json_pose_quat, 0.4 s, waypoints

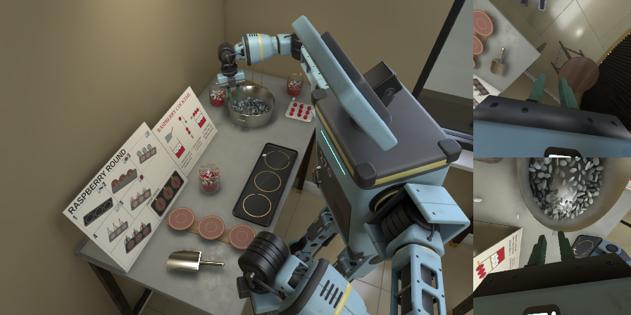R 271 -598 1007, -14 23 -96, -99 6 16, 24. L 415 332 1182, 0 0 -100, -1 100 0, 27. Base. Camera 529 609 1970, -15 -66 -74, -98 20 1
{"right": {"position": [0.271, -0.598, 1.007], "rotation": [0.026, -0.671, 0.729, 0.132], "gripper": 0.024}, "left": {"position": [0.415, 0.332, 1.182], "rotation": [0.000, -0.004, 1.000, -0.002], "gripper": 0.027}, "base": [0.000, 0.000, 0.000]}

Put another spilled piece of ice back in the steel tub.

{"right": {"position": [0.300, -0.602, 0.992], "rotation": [0.060, -0.489, 0.859, 0.138]}, "left": {"position": [0.415, 0.332, 1.183]}}
